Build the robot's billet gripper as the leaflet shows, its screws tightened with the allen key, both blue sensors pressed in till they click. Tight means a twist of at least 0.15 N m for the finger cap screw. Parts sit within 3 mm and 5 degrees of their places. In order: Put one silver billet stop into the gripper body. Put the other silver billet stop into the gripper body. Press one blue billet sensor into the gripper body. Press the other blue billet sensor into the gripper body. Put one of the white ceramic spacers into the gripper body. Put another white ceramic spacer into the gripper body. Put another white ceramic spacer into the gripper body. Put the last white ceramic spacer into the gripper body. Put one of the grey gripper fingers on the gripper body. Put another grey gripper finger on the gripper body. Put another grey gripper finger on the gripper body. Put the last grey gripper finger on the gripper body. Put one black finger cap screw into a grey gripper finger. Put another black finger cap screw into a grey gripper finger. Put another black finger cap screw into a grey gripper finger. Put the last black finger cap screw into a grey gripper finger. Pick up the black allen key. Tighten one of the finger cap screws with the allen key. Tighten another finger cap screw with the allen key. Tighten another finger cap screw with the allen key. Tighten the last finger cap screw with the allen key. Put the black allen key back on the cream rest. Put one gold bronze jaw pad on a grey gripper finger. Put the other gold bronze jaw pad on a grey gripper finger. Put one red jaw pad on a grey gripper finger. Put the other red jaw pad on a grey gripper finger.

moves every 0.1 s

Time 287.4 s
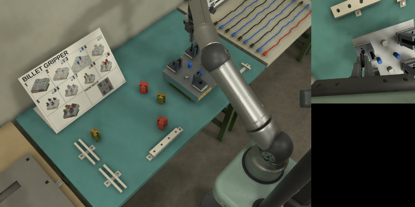C556 R551768523500600500546500411005e558698433

R500500499500536500500
R500500499500532500500e492508500
R500500499500532500500
R500500499500530500500
R501500500500527500500
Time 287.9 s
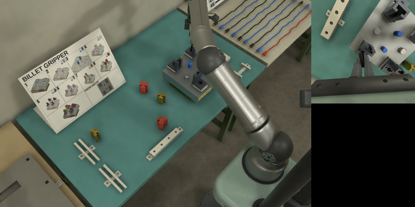C556 R551768522501600499488499401006e554702432

R501500500500517500500
hold
hold
R501500500501494500500
R501499500501487500500
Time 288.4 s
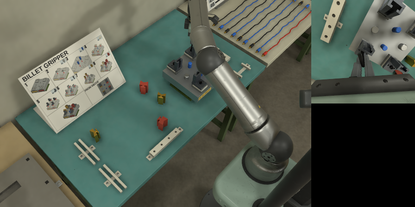C556 R551768522500600499486499401006e554702433

R501494500501483500500
R501486500500480500500
R501472499500474500500
R501467499500467500500
R502469497499459500500e512486498
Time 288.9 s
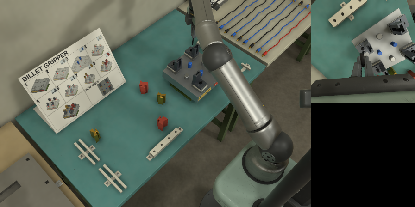C556 R552756522501600500536500407006e559697432

R505473496499453500500e512486497
R507477493500450500500e514482494
R510479489500449500500e515480490
R513482486499450500500e515478487
R515486485499450500500e516477486
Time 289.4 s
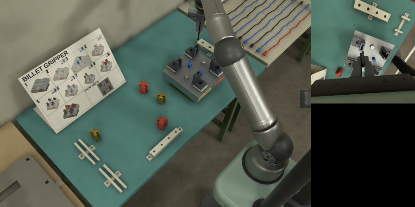C556 R557744517500600500597500476005e567686428

R517490484499450500500e518477484
R518492482500450500500e520478483
R518493482500450500500e521479483
R518494481500450500500e522480484
R518496482499450500500e522481484
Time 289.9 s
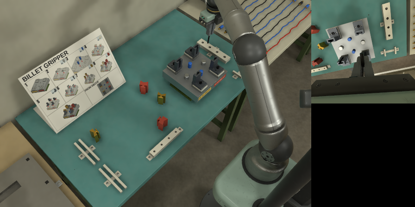C556 R567741507500600500575500566005e578674418

R518497482500450500500e522483485
R519499482500450500500
R518502481500450500500
R517507483500450500500
R516511484500450500500
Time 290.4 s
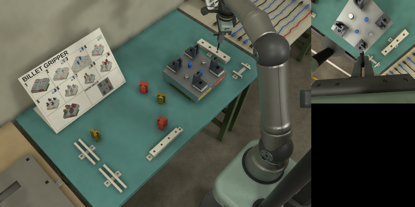C556 R577742497500600500488500599005e591666410

R512517487500450500500
R508522491500450500500
R504524496500454500500
R502524498500462500500
R501522499500475500500
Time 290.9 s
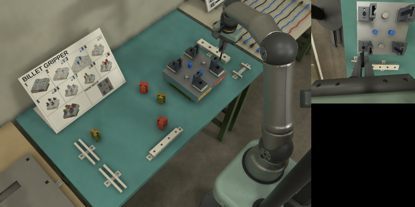C556 R580755493500600499419500559005e596664410

R501517500500487500500
R500510500500494500500
R500504500
hold
hold
hold
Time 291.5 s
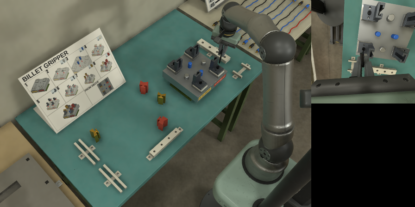C556 R580758493500600499414500552005e595665411

R499506500501507500500e495501500
R499513500501515500500e492502501
R498515500501517500500
R499513501501514500500
R500507500500508500500
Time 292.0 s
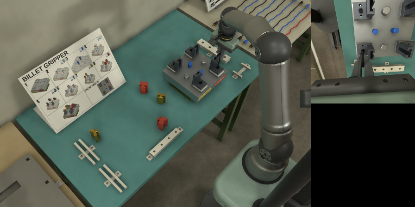C556 R580764493500600501428499569005e592666412

R500502500500503500500
hold
hold
R499501500
R499502500
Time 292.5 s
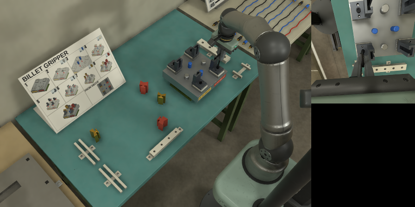C556 R580765493500600501430499571005e592666413

R500502500
R500501499
R501501500
hold
R500502500
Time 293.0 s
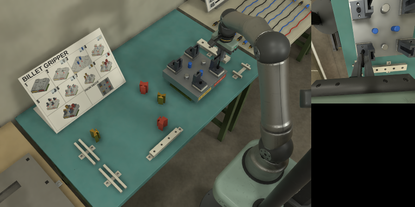C556 R580766494500600501430499571005e592666413

R500504500
hold
R500501500
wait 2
R500501500500523500500
R500501500499546500500
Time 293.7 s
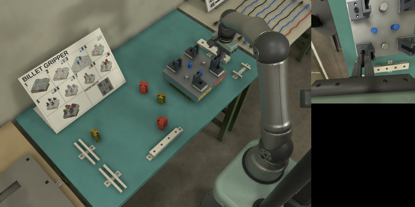C556 R580766493500600501441499581005e591667413

R499501500499555500500
R500501500500558500500e486504498
R500501500500559500500
R500501500500559500500
R500501500500558500500
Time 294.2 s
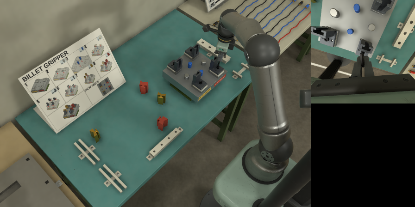C556 R580766494500600500544500590005e584668412

R500501500500558500500e482506498
R501501500500558500500
R501501500500558500500
R501501500500559500500e479509499
R501501500499559500500
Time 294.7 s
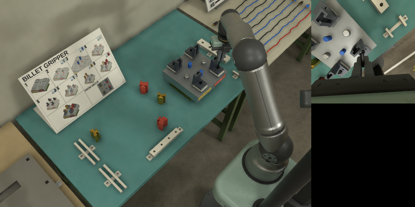C556 R580767494500600500600500499005e575672411

R500501500500558500500
R501501499500558500500e476513498
R501501499500558500500
R500501500499558499500
R500501499499558499500
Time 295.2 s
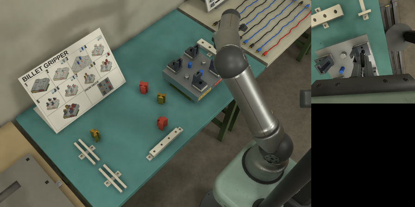C556 R580767494500600500543500410005e562679410

R500501499500558499500e474520500
R500501499500558500500
R500501499500558500500
R500501499500558500500e476524502
R500501499499558499500
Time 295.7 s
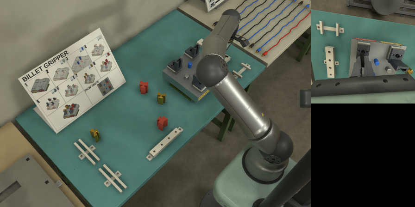C556 R580767494499600500447500415005e550690410

R500501499499558499500
R500501499499555500500
R500501499500538500500e488517503
R500500499499518500500
R500500499499507500500
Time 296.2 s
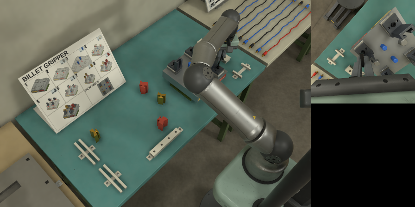C556 R580767493500600500401500489005e542699412

hold
hold
R500496500500497500500
R500491500500490500500
R500493500499471500500
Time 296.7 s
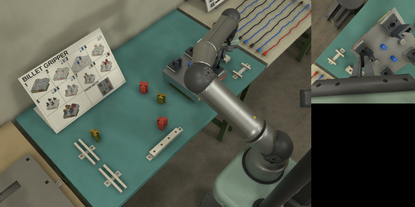C556 R580765493500600500401500486005e543698411

R501498500499452500500e515481497
R501500500500443500500
R501500500501442500500
R501500500500442500500e520478497
R500500500500442500500
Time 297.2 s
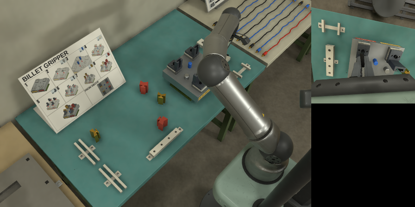C556 R581765493500600500461500408005e553686410

R499500501500442500500
R501499501500442500500e523482500
R500499501500442500500
R499500500500442500500
R500500500500442500500
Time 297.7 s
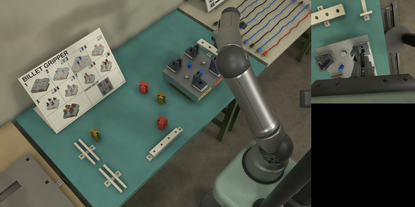C556 R580764494500600500566500425005e566676409

R500500500500442500500e521489502
R500499500500442500500
R500500500500442500500
R500500500500443500500
R499500500500442500500e515494502
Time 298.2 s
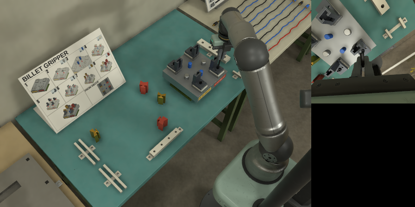C556 R580765494500600500596500526005e578670410

R499499500500442500500
R500500500500442499500
R500500500500442500500
R499500500500442500500
R500499500500442500500
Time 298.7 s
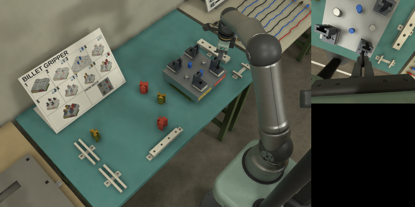C556 R580765494500600500518500598005e587667412

R500500499500443500500e510497501
R500501499500448500500
R500501499500457500500
R501501500500475500500
R500502500500491500500
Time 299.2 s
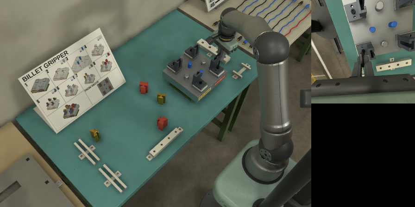C556 R580765493500600500439500579005e591666413

R499505500
R500506500
R500504500
hold
hold
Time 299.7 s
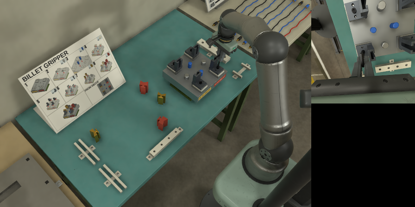C556 R580767494500600500438500578005e591667414

R500501500500523500500
R500501500500546500500
R500501500500555500500e486503497
R500501500500557500500
R500501500500558500500
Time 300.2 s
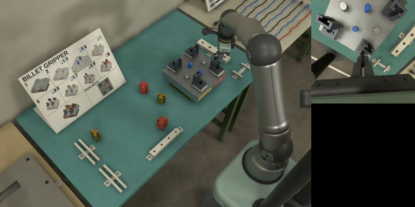C556 R580767494500600501521500598005e586668412

R500501500500559500500
R500501500499559500500e482506499
R500501500499558500500
R500501500500558500500
R501501500500558500500
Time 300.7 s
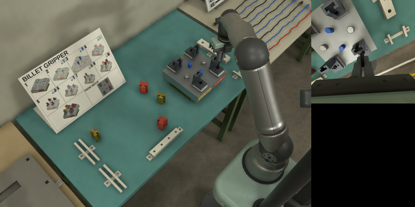C556 R580767494500600501597500523005e578670411

R501501500499558500500e478511499
R501501500499558500500
R500501499500558499500
R500501499500558499500e475514498
R500501499500558500500
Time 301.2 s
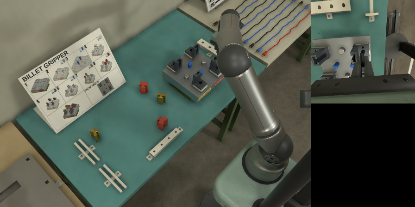C556 R580767494500600500564500423005e566677410

R500501499500559500500
R500501499499558500500e475519501
R500501499499558500500
R500501499500558500500
R500501499500558500500e476523502
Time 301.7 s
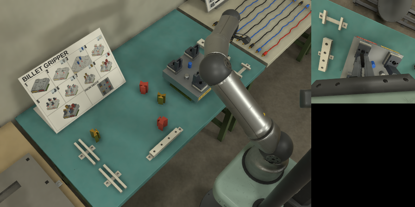C556 R580767494499600500458500409005e553686410

R500501499499558500500
R500501499499558499500
R500501499499557499500e481525503
R500500499499552500500
R500500499499531500500
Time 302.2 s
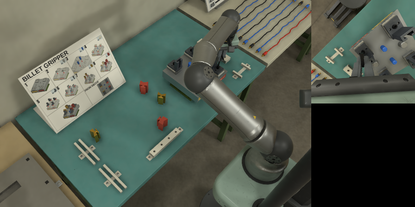C556 R580767494499600500401499488005e543699412

R500500499500510500500
R500500499500502500500
hold
hold
R500496500499497500500
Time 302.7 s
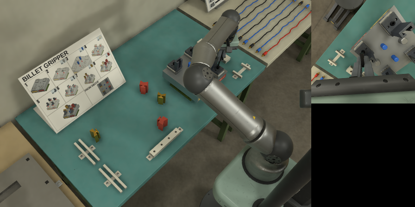C556 R580767493500600500400500492005e542700411

R500491500499490500500
R500493500500471500500e508487497
R501498500500452500500e513482496
R501500500500443500500
R501500500500442500500
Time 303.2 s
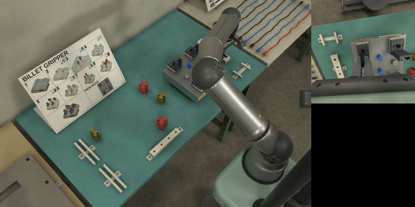C556 R580765493500600500434500425005e548692410

R500499500500442500500e520478497
R500500501500442500500
R500500501500442500500
R500499500500442500500e522482499
R500499500500442500500
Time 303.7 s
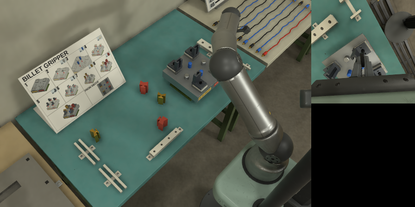C556 R580765494500600500538500408005e560680409

R500500501500442500500
R500500501500442500500
R500500500500442500500e521488501
R500500500500442500500
R499500500500443500500
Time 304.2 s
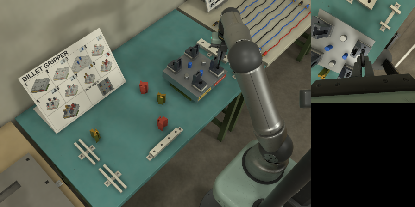C556 R580765494500600500600500494005e573672410

R499499500500443500500
R499499500500442500500e516493502
R500500500500442500500
R500500499500442500500
R500500499500442500500
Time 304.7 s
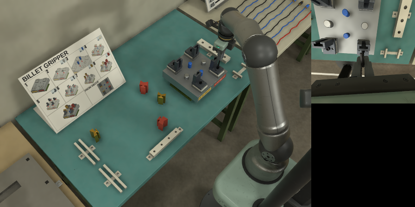C556 R580765494500600500559500581005e583668411

R500500500500442500500
R499500500500442500500
R500500500500443500500e509498501
R500500499500448500500
R500501500500456500500
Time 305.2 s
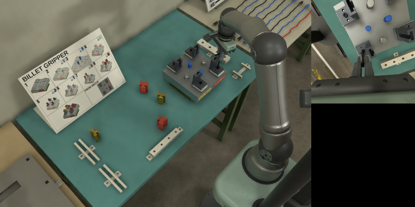C556 R580765493500600500457500590005e590667412

R501501500500474500500
R500503500
R499505500
R500506500
hold
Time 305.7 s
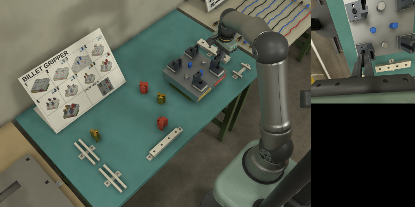C556 R580766493500600500438500578005e591667413

R500505500500500500500
hold
hold
R500501500500523500500
R500501500500546500500
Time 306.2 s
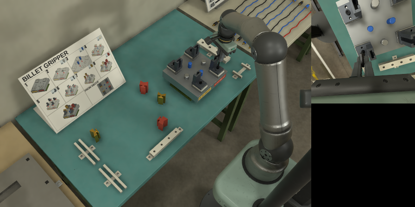C556 R580767494500600500458500591005e590667413

R500501500500555500500
R500501500500557500500e484504498
R500501500500558500500
R500501500500559500500
R500501500499558500500
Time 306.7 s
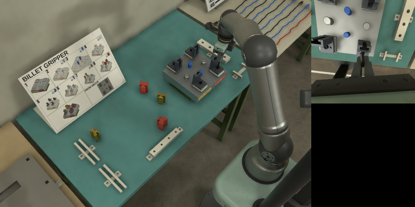C556 R580767494500600501562500578005e583669412

R500501500499558500500e481508499
R500501500500558500500
R501501500500558500500
R501501500499558500500e478510499
R500501500499558500500
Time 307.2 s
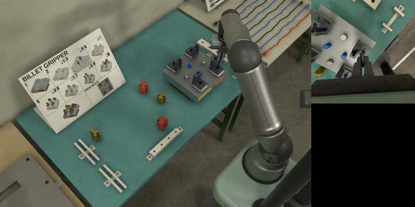C556 R580767494500600500598500479005e573673411

R500501499500558499500
R500501499500558500500e475514498
R500501499500559500500
R500501499499558500500
R500501499499558500500
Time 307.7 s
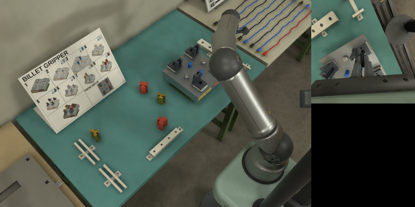C556 R580767494500600500524500403005e560680410

R500501499500558500500e475521501
R500501499500558499500
R500501499499558499500
R500501499499558500500e479524503
R500501499500558500500
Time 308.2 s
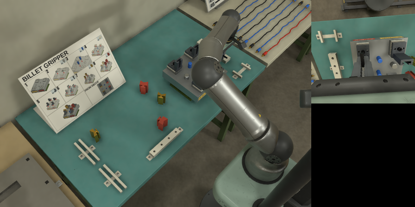C556 R580767494499600500423500436005e548692411

R500501499500557499500
R500501499499552500500e484523505
R500501499499532500500
R500501499499511500500
hold
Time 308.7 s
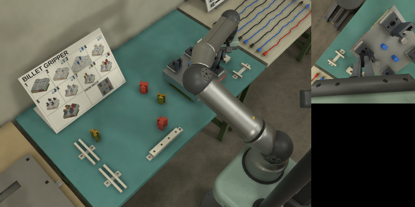C556 R580767493500600500400500492005e541701412

hold
R500496499499497500500
R500491499500491500500
R500492500500471500500
R500498501500451500500e514480497
